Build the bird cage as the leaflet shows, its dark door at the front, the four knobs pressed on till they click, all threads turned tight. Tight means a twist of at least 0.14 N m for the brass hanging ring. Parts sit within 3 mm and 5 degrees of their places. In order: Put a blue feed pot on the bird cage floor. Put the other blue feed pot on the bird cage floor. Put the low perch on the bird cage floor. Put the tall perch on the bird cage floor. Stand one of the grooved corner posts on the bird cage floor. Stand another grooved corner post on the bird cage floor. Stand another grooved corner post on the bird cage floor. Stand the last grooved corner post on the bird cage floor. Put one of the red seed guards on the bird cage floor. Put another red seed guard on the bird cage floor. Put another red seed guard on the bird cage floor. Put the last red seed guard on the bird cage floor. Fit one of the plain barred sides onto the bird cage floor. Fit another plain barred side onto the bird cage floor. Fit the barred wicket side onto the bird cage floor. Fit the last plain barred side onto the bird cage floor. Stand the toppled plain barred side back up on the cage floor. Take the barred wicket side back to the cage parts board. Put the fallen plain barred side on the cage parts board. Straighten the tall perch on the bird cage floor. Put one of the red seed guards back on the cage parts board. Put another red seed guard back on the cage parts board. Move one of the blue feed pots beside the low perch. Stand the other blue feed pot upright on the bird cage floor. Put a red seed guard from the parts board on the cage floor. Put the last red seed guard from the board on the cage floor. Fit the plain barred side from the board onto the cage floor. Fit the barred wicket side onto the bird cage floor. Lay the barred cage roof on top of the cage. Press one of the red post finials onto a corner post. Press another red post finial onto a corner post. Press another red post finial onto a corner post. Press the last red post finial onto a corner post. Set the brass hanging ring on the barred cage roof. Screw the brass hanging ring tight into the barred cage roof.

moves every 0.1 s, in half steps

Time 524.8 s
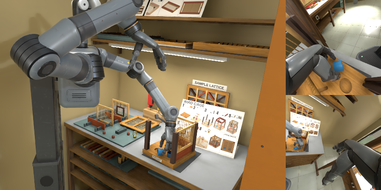C517 R503538469500600500598500521096t517487622i529606623m506607625r482607621e431524397 L537672551471595513473479594029t516485623i526422625m506456575r487459566e490566601

L495468494495496496500
L489464492490490493500
L486458489486486489500
L484456485482482484500
L483458482480478483500
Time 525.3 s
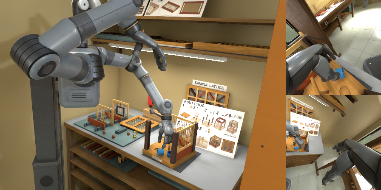C517 R503538469500600500598500521096t517487622i529606623m506607625r482607621e431524397 L534662547481598498460494592029t516485623i526422625m506456575r487459566e485559613

L485464484480478483500
L488468483482478481500
L488472483483478480500
L488472483483478480500
L486474485484478478500
